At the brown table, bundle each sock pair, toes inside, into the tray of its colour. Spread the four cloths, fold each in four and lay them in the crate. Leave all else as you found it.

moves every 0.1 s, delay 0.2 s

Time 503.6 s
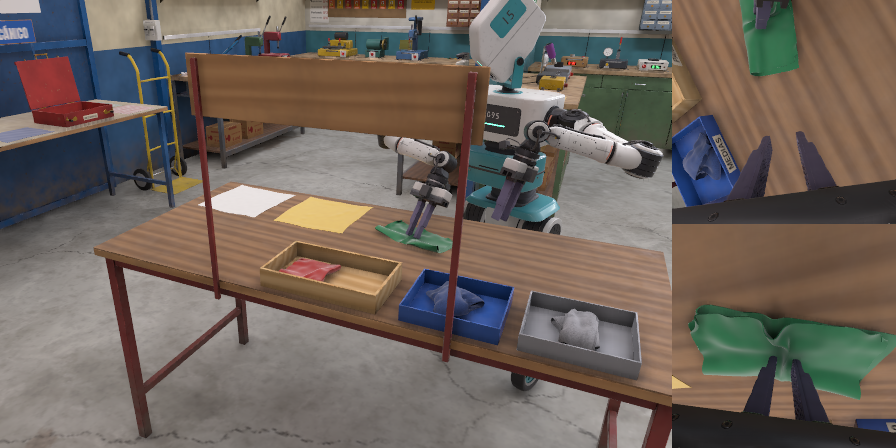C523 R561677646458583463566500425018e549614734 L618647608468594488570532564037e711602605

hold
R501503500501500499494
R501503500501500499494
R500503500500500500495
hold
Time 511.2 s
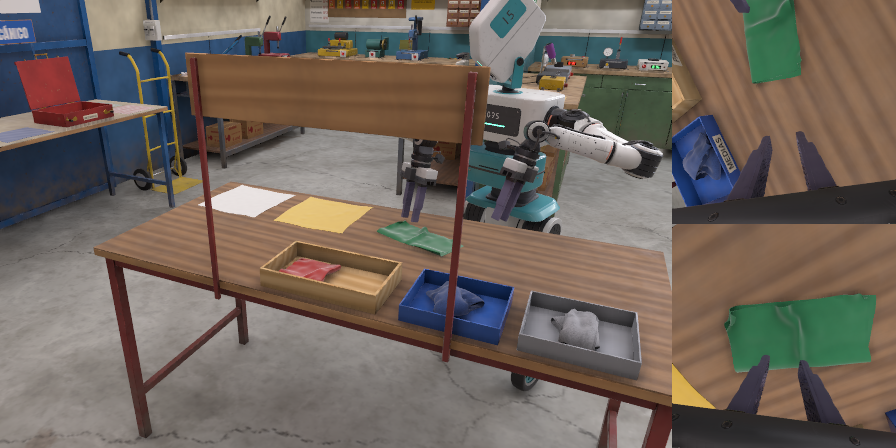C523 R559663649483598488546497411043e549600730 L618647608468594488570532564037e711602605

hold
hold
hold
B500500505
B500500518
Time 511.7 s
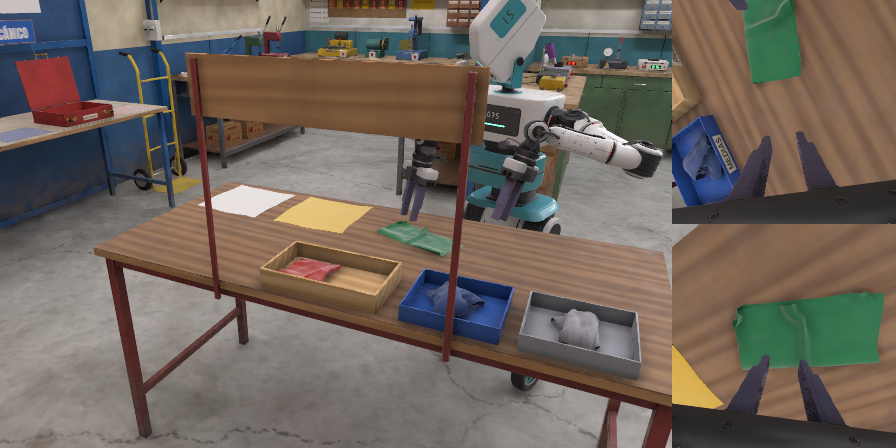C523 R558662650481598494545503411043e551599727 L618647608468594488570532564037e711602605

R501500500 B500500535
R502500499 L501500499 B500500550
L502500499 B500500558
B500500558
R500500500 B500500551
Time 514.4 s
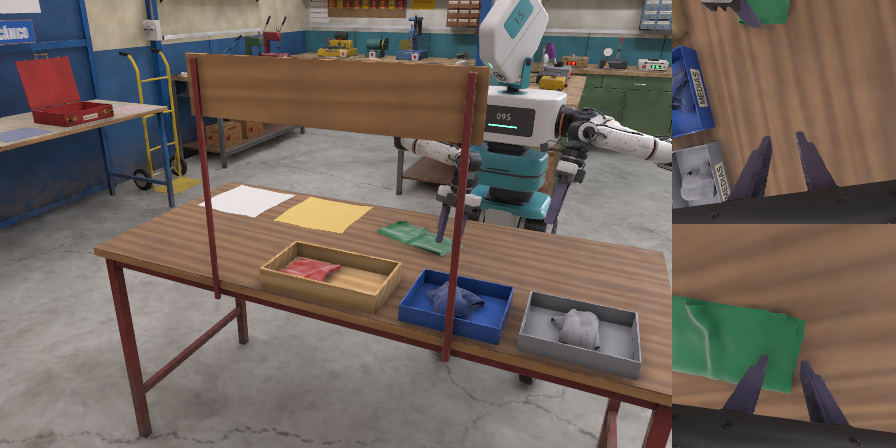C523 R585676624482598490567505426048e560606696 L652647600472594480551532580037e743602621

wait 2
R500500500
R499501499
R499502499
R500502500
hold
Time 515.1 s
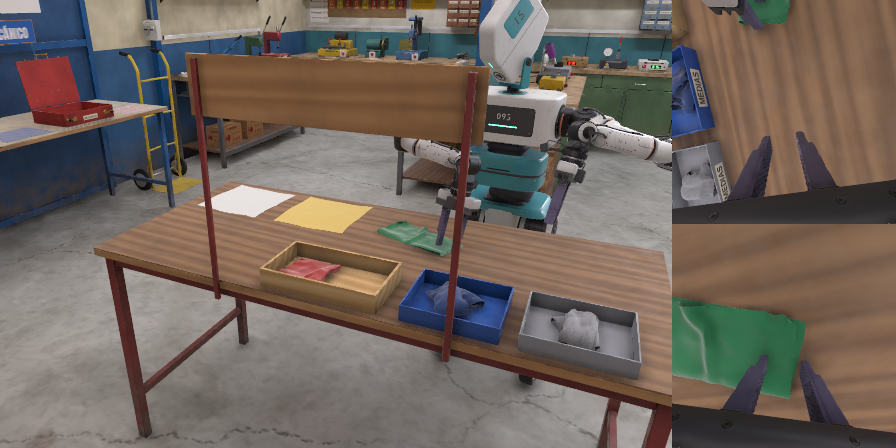C523 R585678624482598490567505426048e560607696 L652647600472594480551532580037e743602621

R500501500
R499501500500500500493
R498501501
R498501502500500501486
R498500503
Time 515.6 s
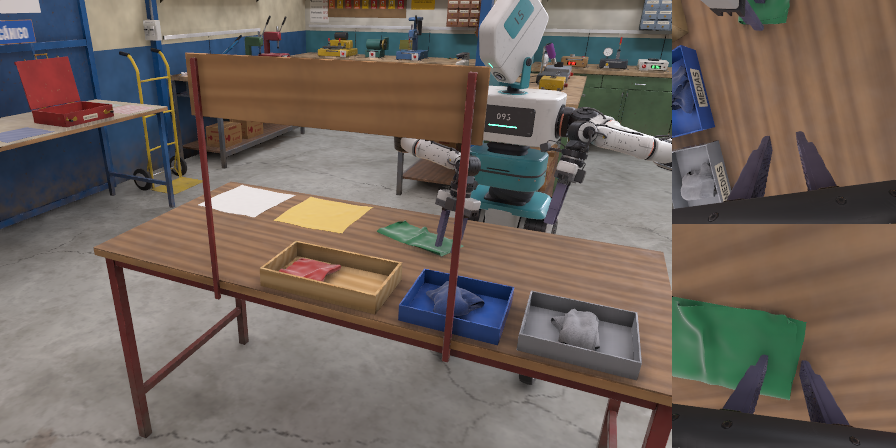C523 R585678624482598490567505426048e560607696 L652647600472594480551532580037e743602621

R498501503500500500490
R497502502500500500490
R498502502500500500493
R498502502
R498503502500500499493
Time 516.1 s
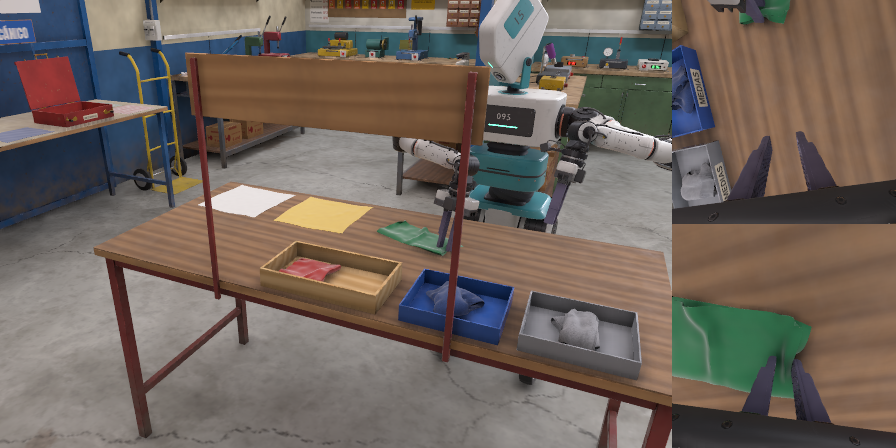C523 R584678625481598490567505426024e559607697 L652647600472594480551532580037e743602621

R498503503
R498503503501500500494
R497503503501500500495
hold
hold
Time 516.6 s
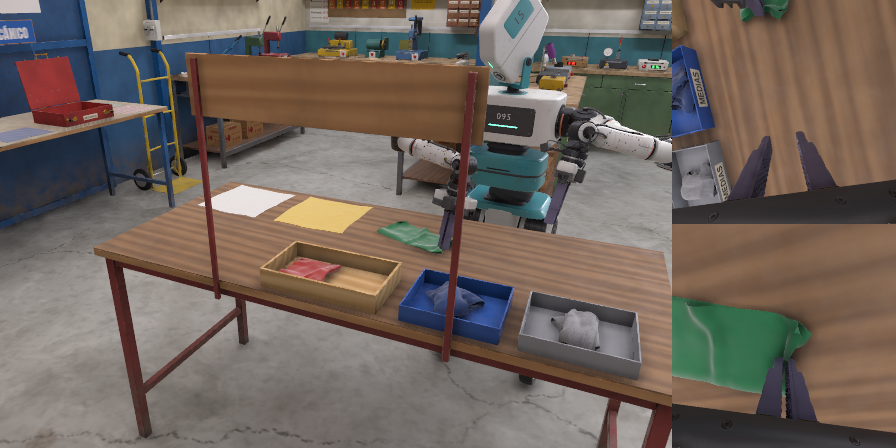C523 R583678626481598490567505426006e558607698 L652647600472594480551532580037e743602621

R499504501
R499504501500500500490
hold
hold
hold
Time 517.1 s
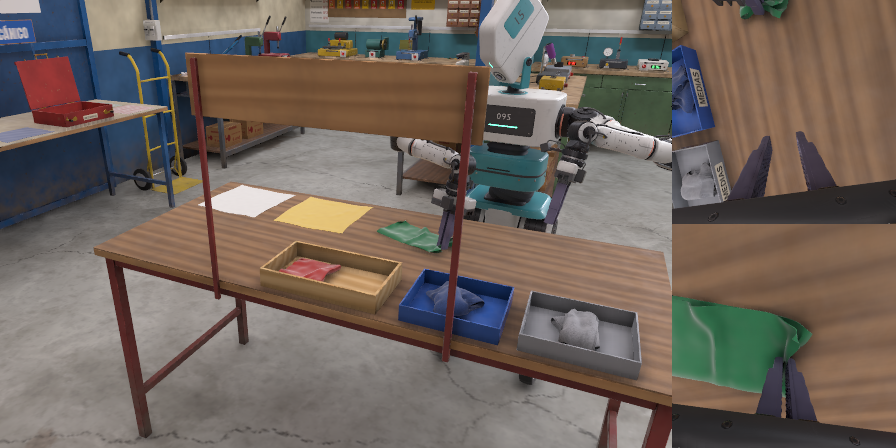C523 R582678627482598489567504426006e557607699 L652647600472594480551532580037e743602621

hold
hold
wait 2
R499498501500500500500
R498495503499500499500
R497489504498500498500
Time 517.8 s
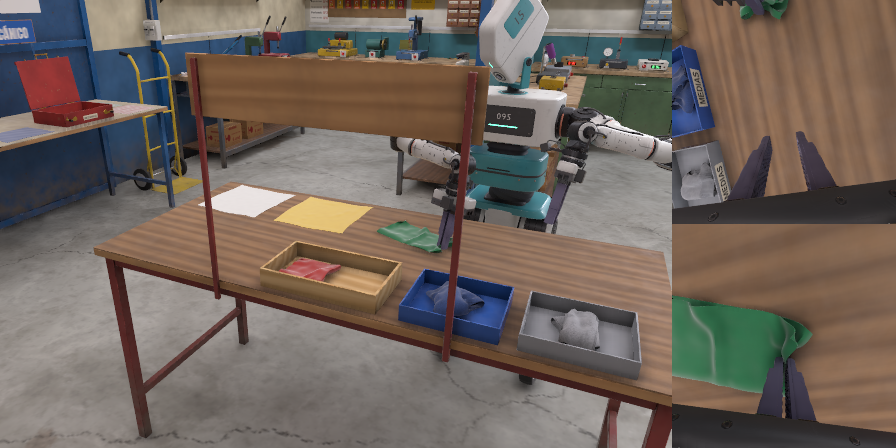C523 R582678627482598489567504426005e557607699 L652647600472594480551532580037e743602621

R496483505498500498500
R494480506497500497500
R493480508496500496500
R491480510495500495500
R490480511495500495500
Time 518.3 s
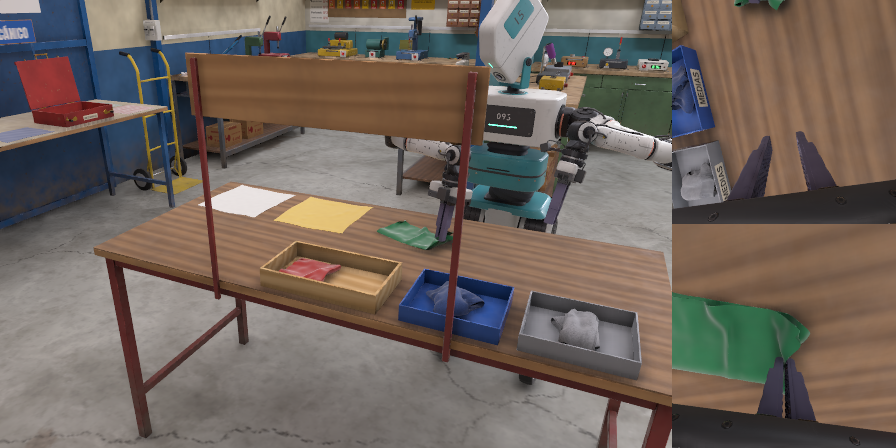C523 R580671629485598486567500426004e552605703 L652647600472594480551532580037e743602621

R489482512494500494500
R488485514493500493500
R487489515493500493500
R486491515493500493500
R485494516493500493500
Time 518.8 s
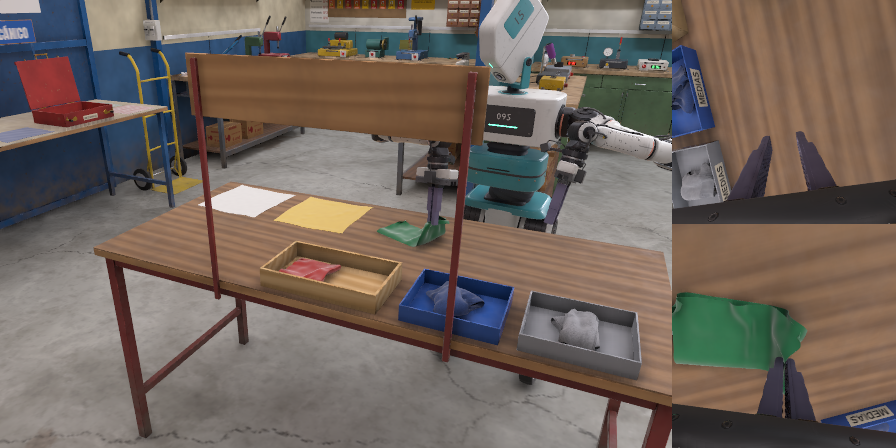C523 R574661636495596474566484427004e540603718 L652647600472594480551532580037e743602621

R485495517492500492500
R485497517492500492500
R485499517492500492500
R485502516492500492500
R486504516493500492500
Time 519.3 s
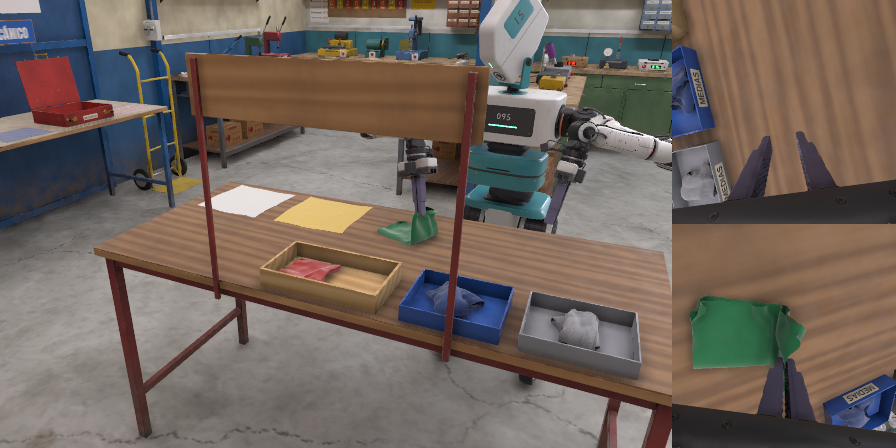C523 R566657645508591460562464431004e532606741 L652647600472594480551532580037e743602621

R487506514493500494500
R488508512494500495500
R492507509495500495500
R494505506497500497500
R497503503
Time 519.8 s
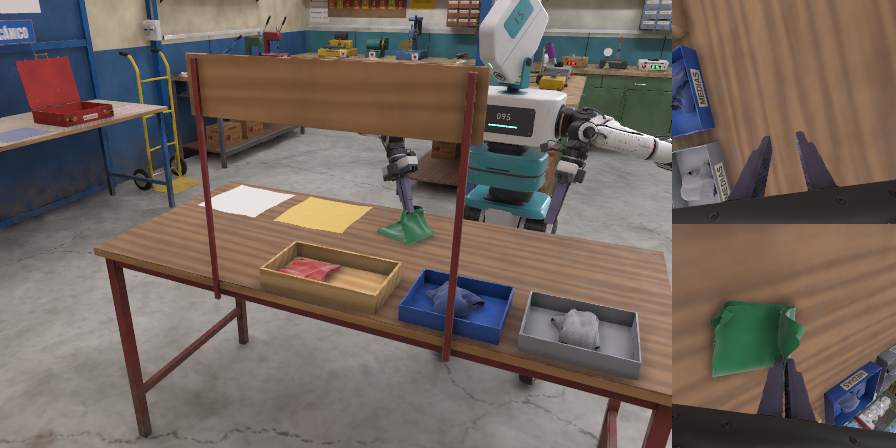C523 R559660653518583448557447437004e531608762 L652647600472594480551532580037e743602621

hold
R500500500
hold
R500500500499500499500
hold
R499501501
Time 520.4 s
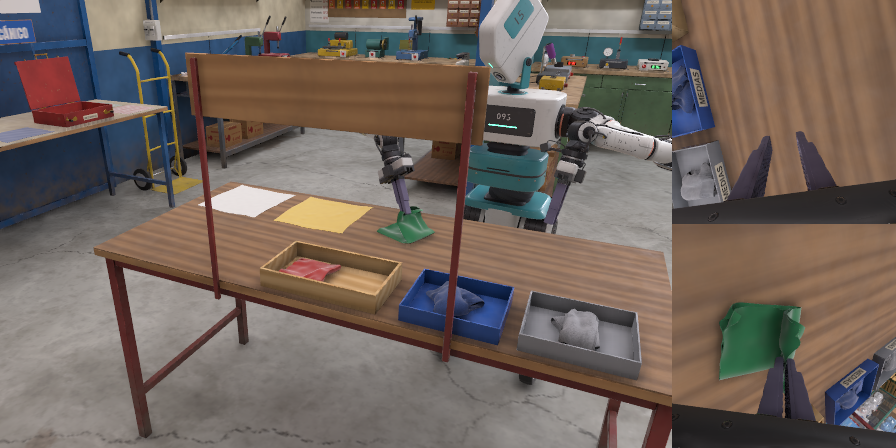C523 R557661655520581445556444438004e531608766 L652647600472594480551532580037e743602621

R497503503499500499500
R495506506498500497500
R494508507497500496500
R493510507496499496500
R492512509495499496500
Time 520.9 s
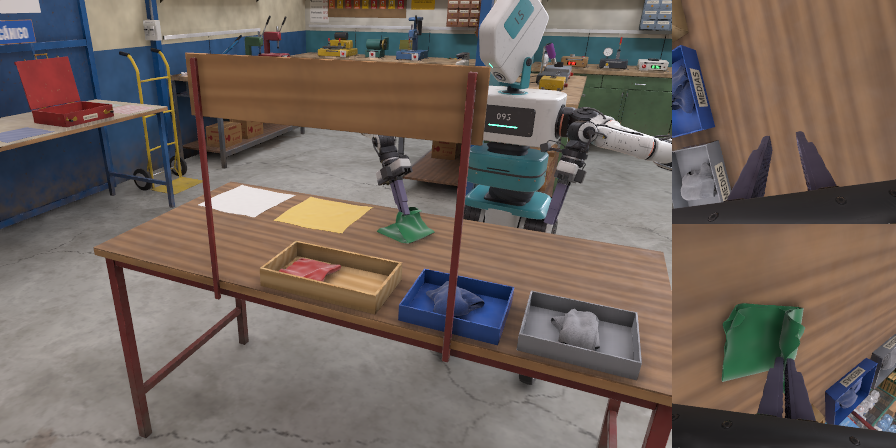C523 R556663656523579444554442439004e532608769 L652647600472594480551532580037e743602621

R491513509496500496500
R492513509497501497500
R493513508
R494512507
R496510505
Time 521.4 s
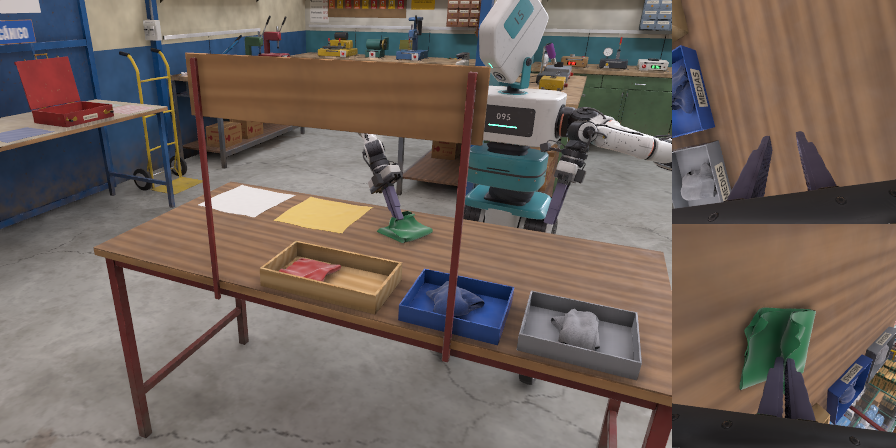C523 R552669661528573438550434444004e534608777 L652647600472594480551532580037e743602621

R497507503
R498503502
hold
hold
hold
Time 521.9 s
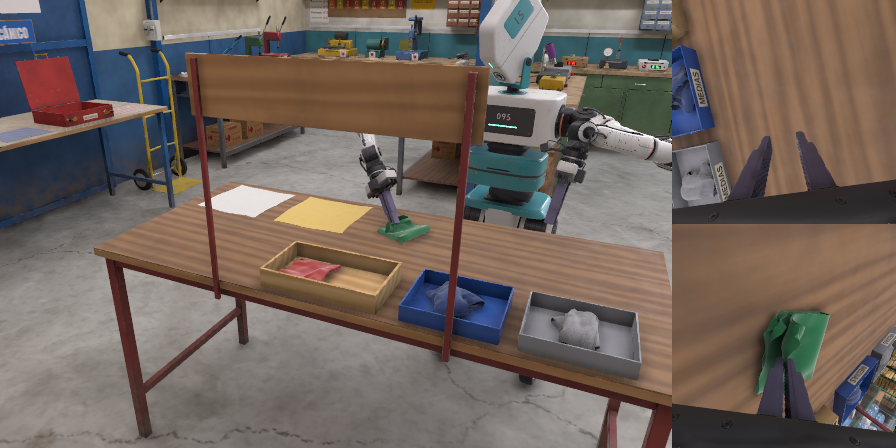C523 R550674663528573438550434444004e534609779 L652647600472594480551532580037e743602621

hold
R501500499500499500510
R501499498
R501498498
R501498499499500500504
R501499499
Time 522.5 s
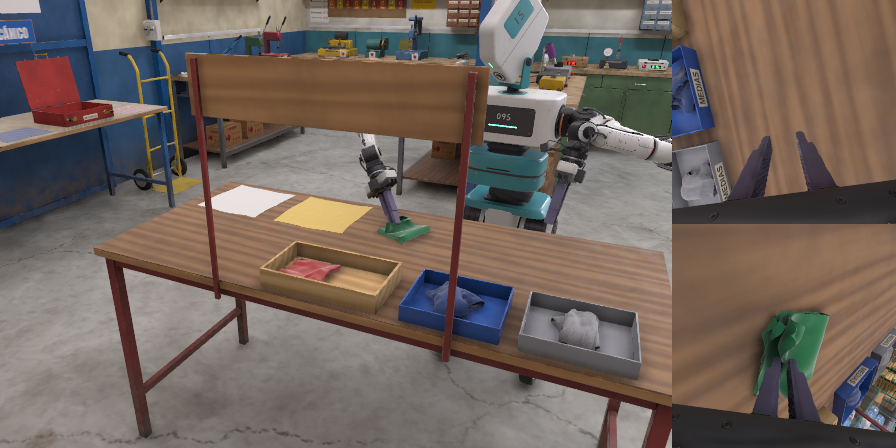C523 R550674663528573438550434444014e534609778 L652647600472594480551532580037e743602621

R500499500
R496499504
R491499509
R487500514
R485499517
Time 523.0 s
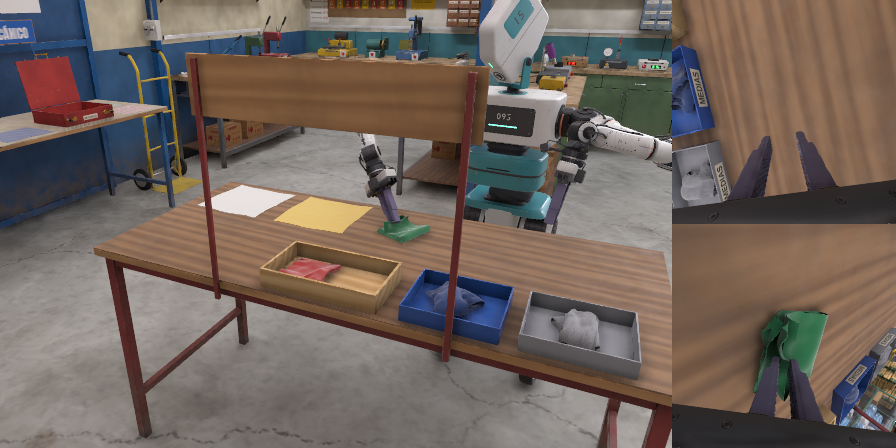C523 R549673664528573438550433445015e534608779 L652647600472594480551532580037e743602621

R487497515
R490495511501500500506
R497490505503500504500
R504485499505499509512
R510479495506498511500
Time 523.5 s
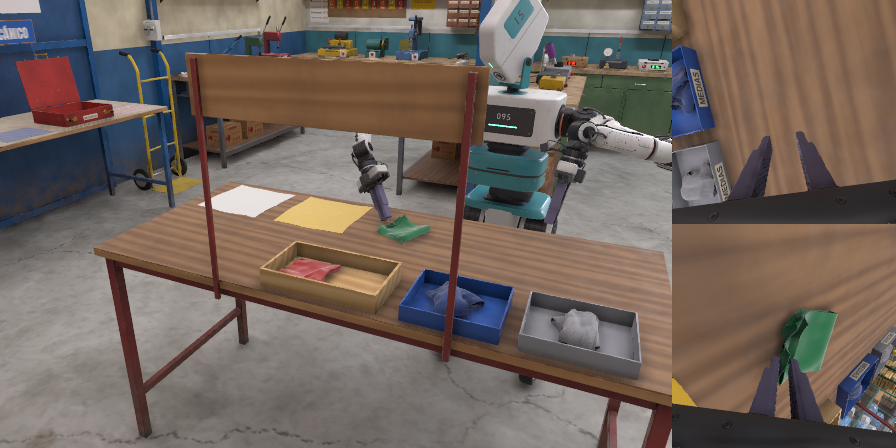C523 R542671672528574438551434444015e536605785 L652647600472594480551532580037e743602621

R513477492507499511513e494497484
R514483491506500511500
R514491491506500512500
R513497490505501512500
R512498488504503512504
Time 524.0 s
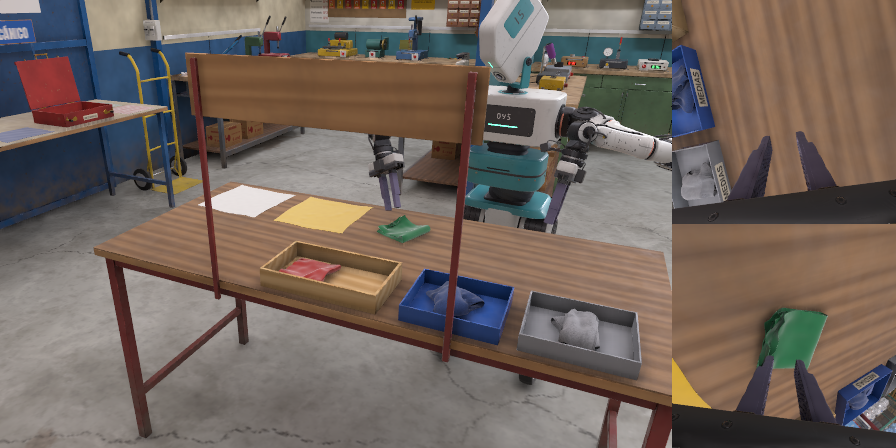C523 R549661668512585448564453439031e533603779 L652647600472594480551532580037e743601621

R512499487504503513500
R513498485504503513500
R513498482504503513500
R514499481504503513504
R514499480504503513500
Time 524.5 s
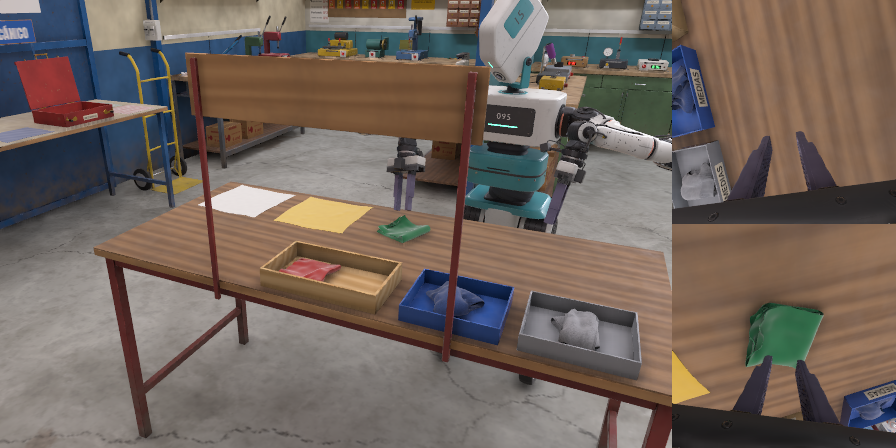C523 R555660661488589456569475432035e531607760 L652647600473594480551532580037e743602621

R514498479504503512500
R513499480504503511500e514498450
R512499482503503510503e515497457
R509499486502502508500e513497468
R506500490501501505500e510498479
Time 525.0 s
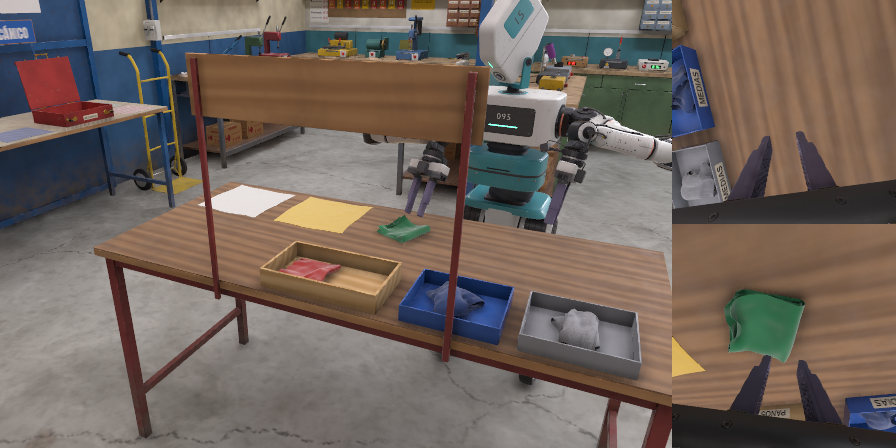C523 R563659649466587464568497427042e535609732 L652647600473594480551532580037e743602621

R503500495e506501490
R501500499500500501500
hold
hold
R498500502501500498497
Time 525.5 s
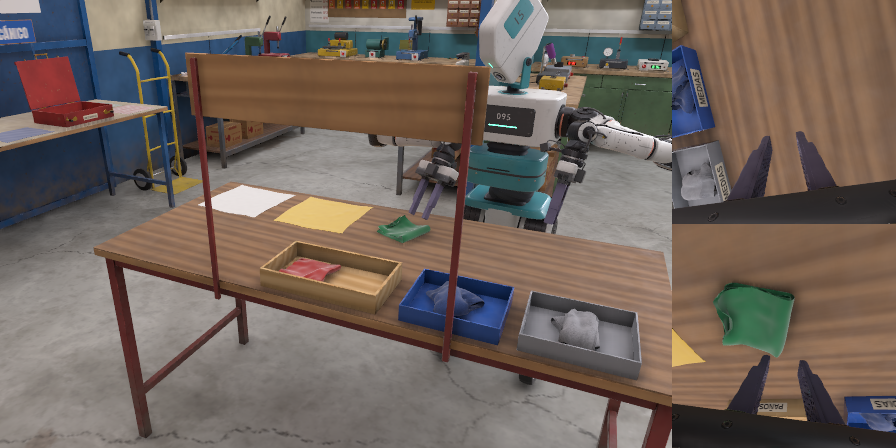C523 R565659646459585466567503426042e540609721 L652647600472594480551532580037e743602621

R495501505503500496491
R492502508505500494500
R491504511507500492482
R490506512508500490500
R489507513509500489492
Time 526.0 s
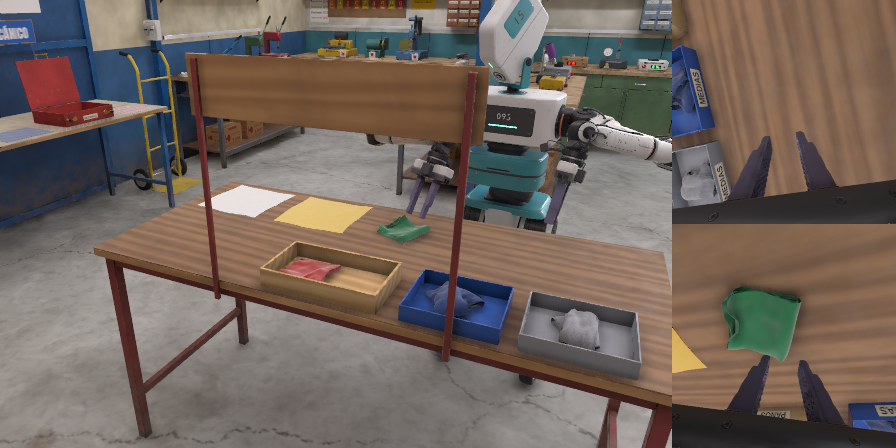C523 R562660648465589471567502426034e538608724 L652647600472594480551532580037e743602621

R490507512509500489500
R492508511509500489493
R494510510509500489500
R496511509509500489500
R497513507507501492500
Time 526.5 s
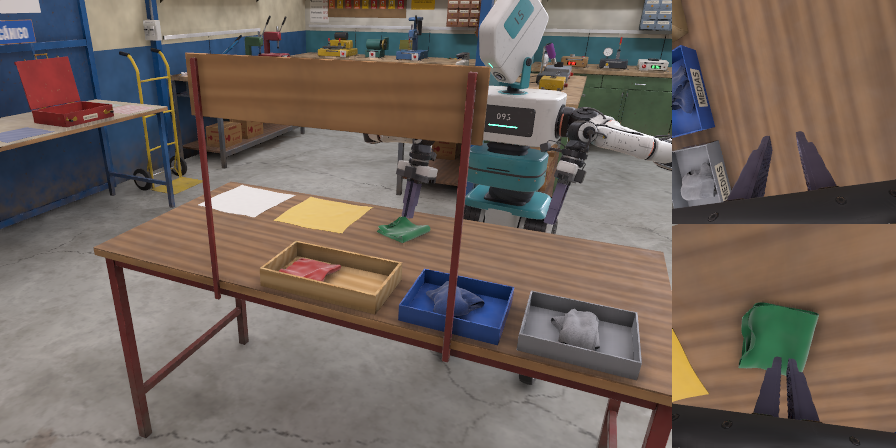C523 R557664655485598487567500426009e535608731 L652647600472594480551532580037e743602621

R497515505504501496500
R497517503501500499500
R497518502500500500497
R498515501
R500510501
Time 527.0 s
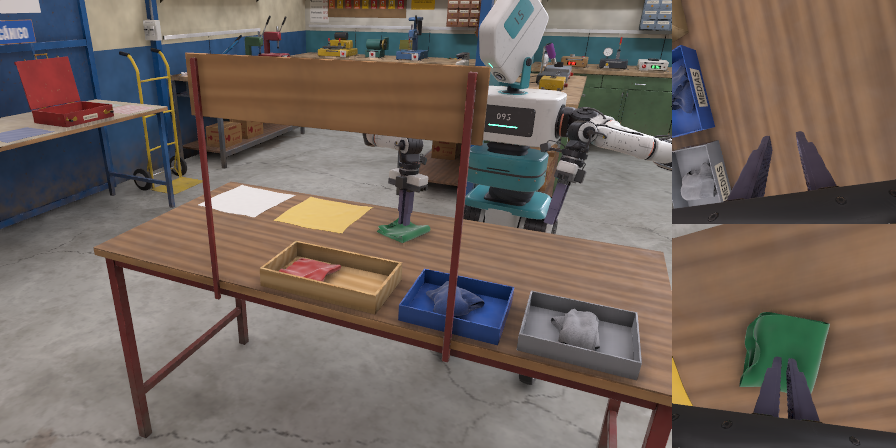C523 R556672658495600495567500426009e535611732 L652647600472594480551532580037e743602621

R500505500
R500501500
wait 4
R500501500
R500503500
R499505500
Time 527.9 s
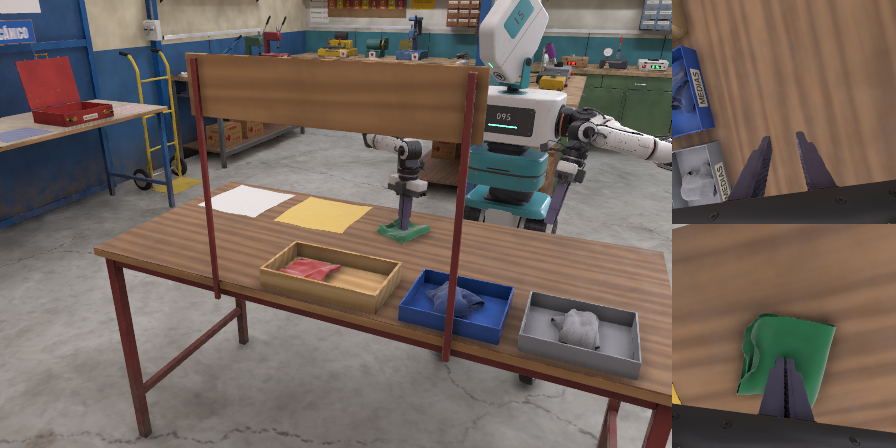C523 R556676658495600495567500426002e536613733 L652647600472594480551532580037e743602621

R499506500
R500505500
R501503499
R501502499
R500503500
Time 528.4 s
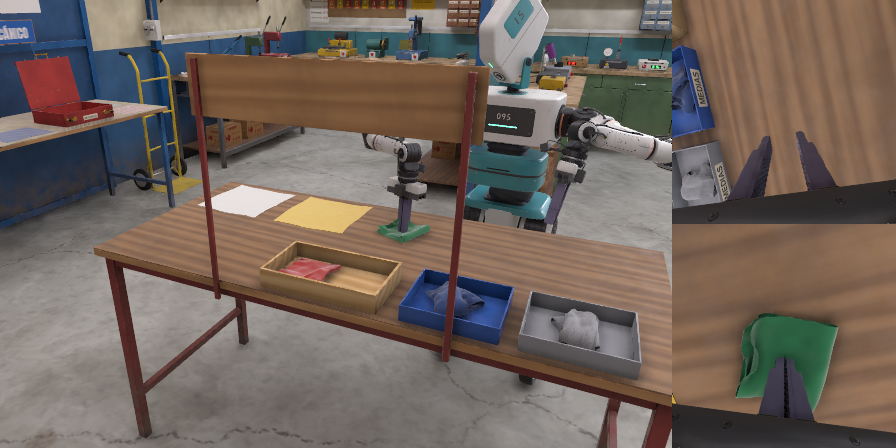C523 R555678658495600495567500425002e536614733 L652647600472594480551532580037e743602621

R499503501500500500507
R498502502
R497502503500500500514
R497502504
R497502504501500501508
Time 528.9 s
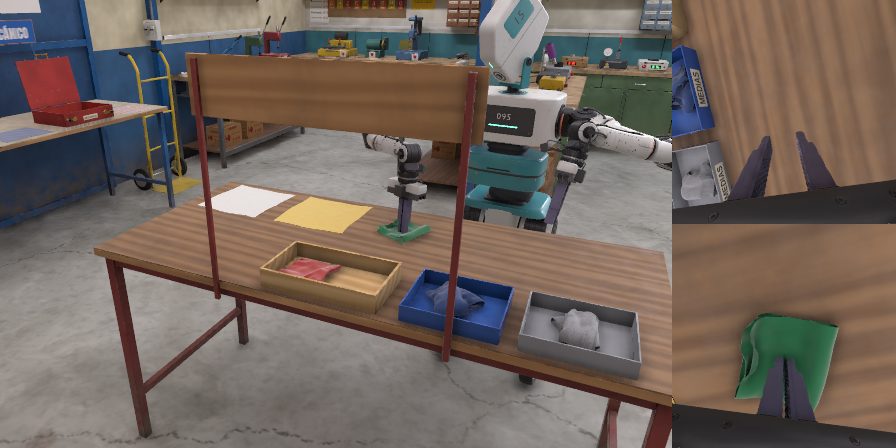C523 R555678658495600495567500426008e536614733 L652647600472594480551532580037e743602621

R497503504
R497503504501500500507
R496503505
R496503504501500500507
R496502504
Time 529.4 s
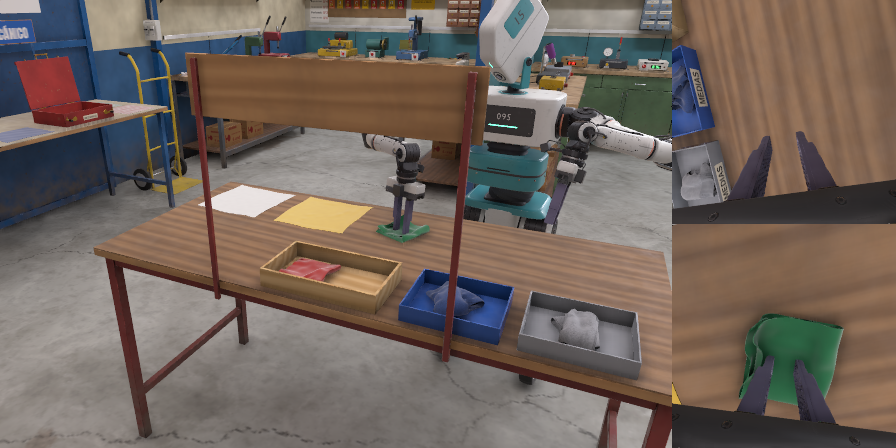C523 R554678660495600496567500426031e535614735 L652647600472594480551532580037e743602621

R496503504500500501508
R496503505
R496503505501500501507
R496503504
R497503503
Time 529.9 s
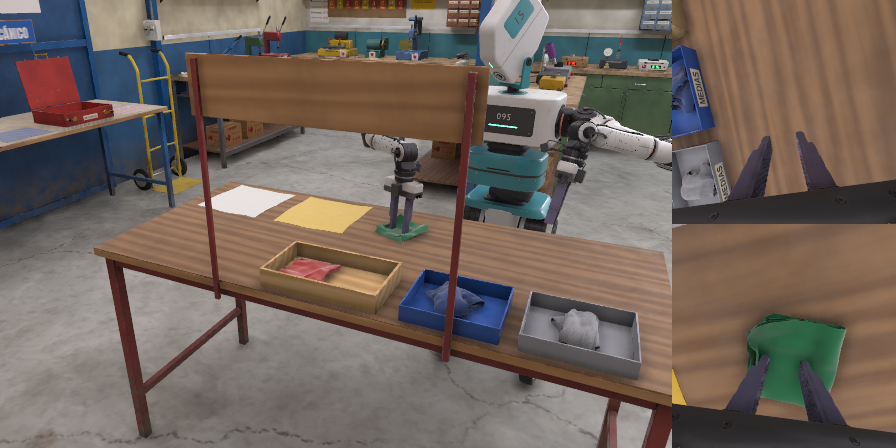C523 R552678662494600496567501426045e535614737 L652647600472594480551532580037e743602621

hold
R499502502
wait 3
R499503502501500500507
R498503503
R498502503500500500513
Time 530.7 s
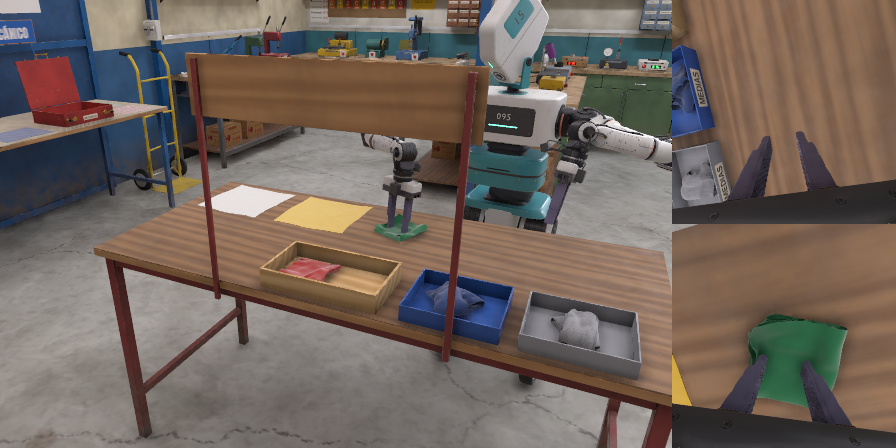C523 R551678663494600496567502426051e534613737 L652647600472594480551532580037e743602621

R497503504
hold
R498503502
hold
hold
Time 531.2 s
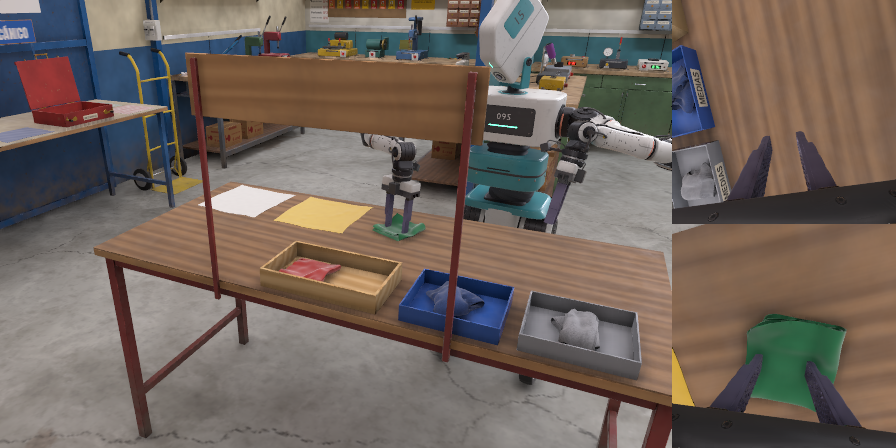C523 R550678664494600496567501426064e534613738 L652647600472594480551532580037e743602621

R499497501500500500497
R499492501501500500500
R499486501
R500482500499500501496
R500481497496500505500
R501483495492500509495
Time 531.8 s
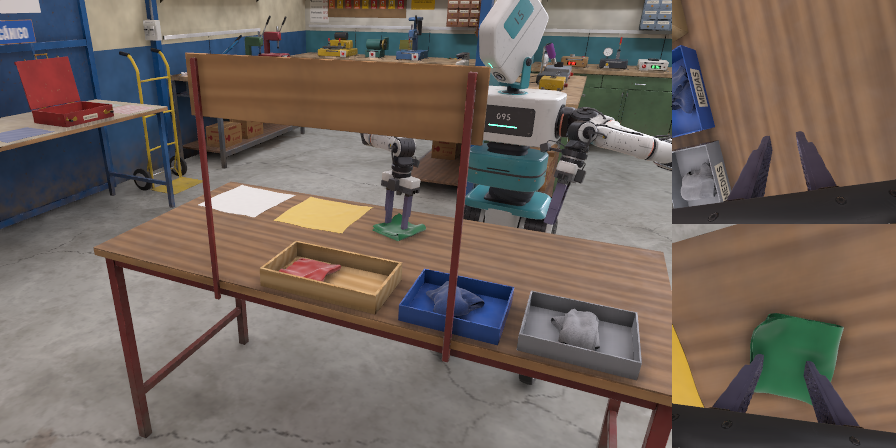C523 R550674664494600497567502426058e534612738 L652647600472594480551532580037e743602621

R503484492490500512500
R506485490490500512495
R509487487491499512500
R512489485491499512496
R514492485491500510500
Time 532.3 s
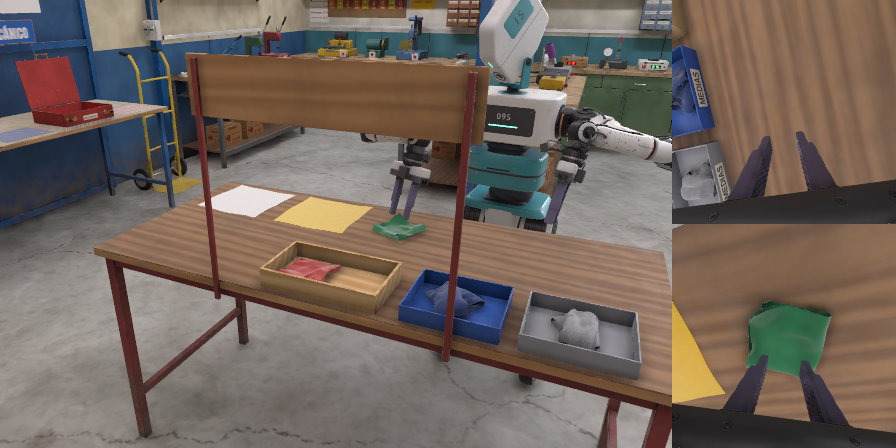C523 R552664660475595481567503425048e533609739 L652647600472594480551532580037e743602621

R513494487492500508500
R510497489494500507500
R507499492496500505500
R504499496
hold
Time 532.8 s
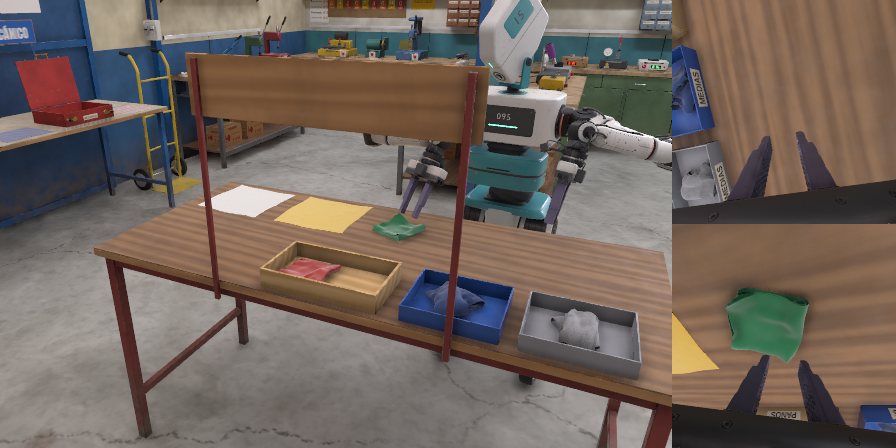C523 R558661653459586468566504425044e536610731 L652647600472594480551532580037e743602621

hold
hold
R500503499
R500506499500500501497
R501509499501501501500
R501511499501501501500
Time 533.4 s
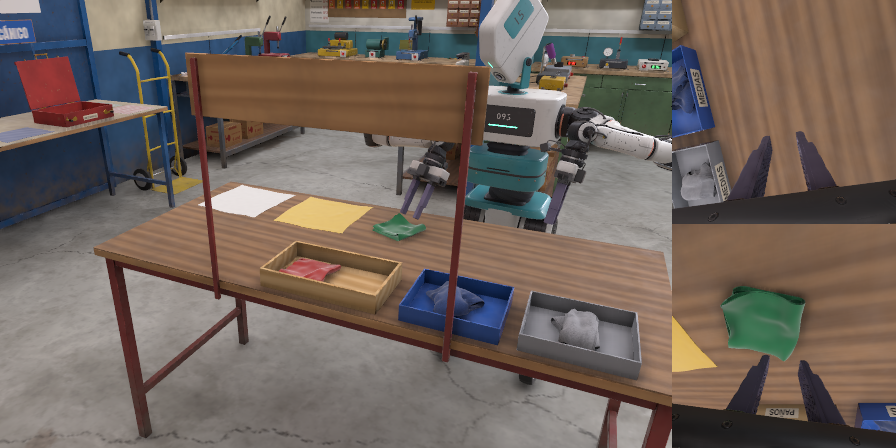C523 R559662652459585468566504425044e536611729 L652647600472594480551532580037e743602621

R500514499501501501500
R500515499501501501500
R500516499500501501500
R500516500500501501500
R500514501
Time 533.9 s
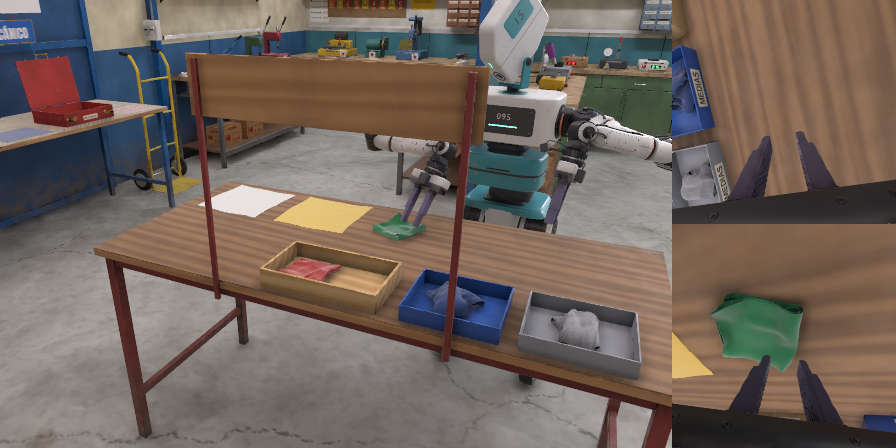C523 R559669651456585470565507424041e538614727 L652647600472594480551532580037e743602621

R500512500
R500510500
R500506500
R500503500
hold
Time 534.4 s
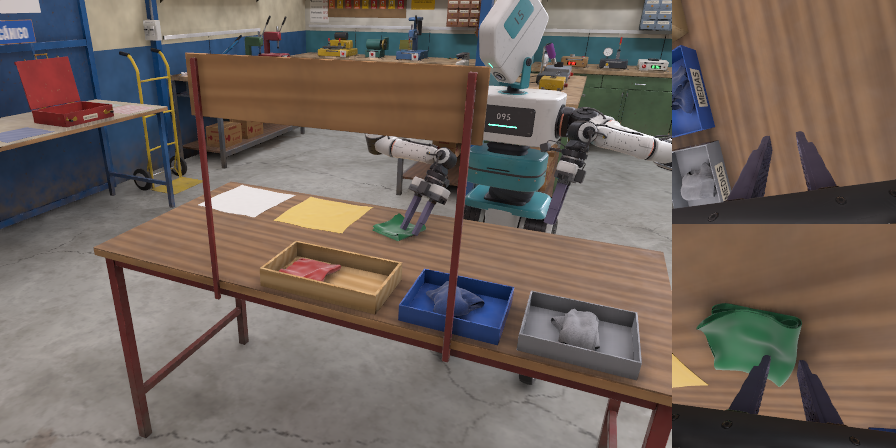C523 R559675651455584470564507424041e539617727 L652647600472594480551532580037e743602621

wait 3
R500501500
R500502500
R500502500
R500502500
R500502500
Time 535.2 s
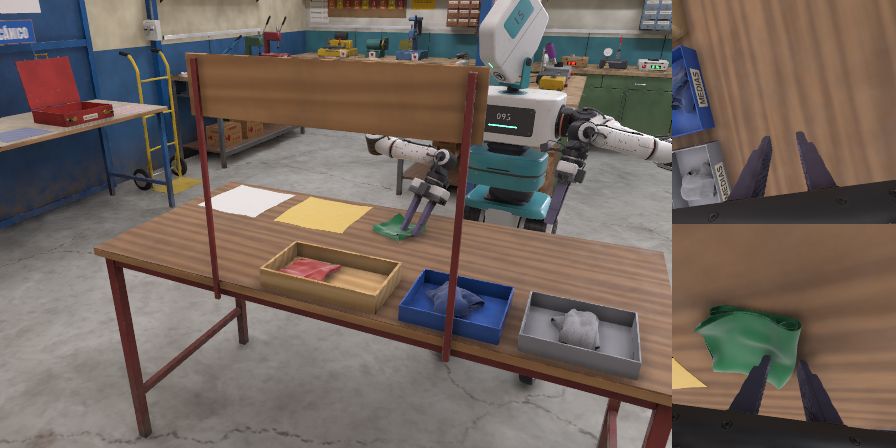C523 R559676651455584470564507424041e539618727 L652647600472594480551532580037e743602621

R500503500
R500503500
R499503501500500500493
R498503502
R498502503500500500486
